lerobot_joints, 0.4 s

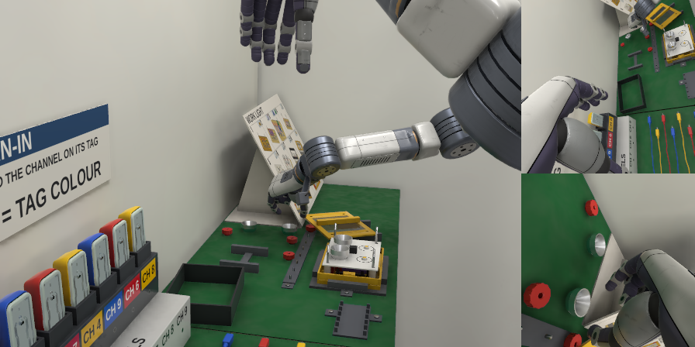R joints 22 44 -40 92 -2 -76 36, 548 -424 59, -11 -56 -82, 98 -18 -1, 30, tips 15 15 124, 15 78 125, 6 44 74, -10 40 66, -21 39 60. L joints 76 68 -41 111 112 -91 -17, 441 270 479, 0 0 -100, -42 91 0, 96, tips 15 12 123, 21 -106 124, 4 -106 125, -13 -107 122, -28 -104 102. Torso joints 762. Base. Camera 307 1038 538, 20 -95 -25, -98 -22 2
{"right_j1.pos": 21.9, "right_j2.pos": 43.6, "right_j3.pos": -39.6, "right_j4.pos": 92.1, "right_j5.pos": -1.7, "right_j6.pos": -76.5, "right_j7.pos": 35.8, "right_grip.pos": 32, "right_thumb_x.pos": 14.7, "right_thumb_y.pos": 15.5, "right_thumb_z.pos": 124.3, "right_index_x.pos": 15.2, "right_index_y.pos": 78.2, "right_index_z.pos": 125.1, "right_middle_x.pos": 6.0, "right_middle_y.pos": 43.5, "right_middle_z.pos": 74.2, "right_ring_x.pos": -10.2, "right_ring_y.pos": 40.4, "right_ring_z.pos": 66.1, "right_little_x.pos": -21.2, "right_little_y.pos": 38.7, "right_little_z.pos": 59.8, "left_j1.pos": 76.4, "left_j2.pos": 67.8, "left_j3.pos": -40.8, "left_j4.pos": 111.0, "left_j5.pos": 111.5, "left_j6.pos": -90.7, "left_j7.pos": -17.0, "left_grip.pos": 100, "left_thumb_x.pos": 15.0, "left_thumb_y.pos": 12.0, "left_thumb_z.pos": 123.1, "left_index_x.pos": 21.1, "left_index_y.pos": -105.7, "left_index_z.pos": 124.2, "left_middle_x.pos": 4.0, "left_middle_y.pos": -106.2, "left_middle_z.pos": 125.3, "left_ring_x.pos": -12.5, "left_ring_y.pos": -106.9, "left_ring_z.pos": 121.5, "left_little_x.pos": -28.1, "left_little_y.pos": -104.4, "left_little_z.pos": 102.2, "t1.pos": 762.4, "forward.pos": 0.0, "left.pos": 0.0, "turn_left.pos": 0.0}

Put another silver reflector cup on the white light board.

{"right_j1.pos": 22.0, "right_j2.pos": 43.3, "right_j3.pos": -39.7, "right_j4.pos": 90.7, "right_j5.pos": -2.2, "right_j6.pos": -75.2, "right_j7.pos": 35.9, "right_grip.pos": 31, "right_thumb_x.pos": 14.8, "right_thumb_y.pos": 15.5, "right_thumb_z.pos": 124.3, "right_index_x.pos": 15.2, "right_index_y.pos": 78.7, "right_index_z.pos": 125.2, "right_middle_x.pos": 6.1, "right_middle_y.pos": 43.6, "right_middle_z.pos": 73.7, "right_ring_x.pos": -10.2, "right_ring_y.pos": 40.5, "right_ring_z.pos": 66.0, "right_little_x.pos": -20.9, "right_little_y.pos": 38.7, "right_little_z.pos": 59.8, "left_j1.pos": 76.3, "left_j2.pos": 67.8, "left_j3.pos": -40.8, "left_j4.pos": 111.0, "left_j5.pos": 111.5, "left_j6.pos": -90.7, "left_j7.pos": -17.0, "left_grip.pos": 100, "left_thumb_x.pos": 15.0, "left_thumb_y.pos": 12.0, "left_thumb_z.pos": 123.1, "left_index_x.pos": 21.1, "left_index_y.pos": -105.6, "left_index_z.pos": 124.2, "left_middle_x.pos": 4.0, "left_middle_y.pos": -106.2, "left_middle_z.pos": 125.3, "left_ring_x.pos": -12.6, "left_ring_y.pos": -106.9, "left_ring_z.pos": 121.5, "left_little_x.pos": -28.2, "left_little_y.pos": -104.4, "left_little_z.pos": 102.2, "t1.pos": 762.3, "forward.pos": 0.0, "left.pos": 0.1, "turn_left.pos": 0.0}
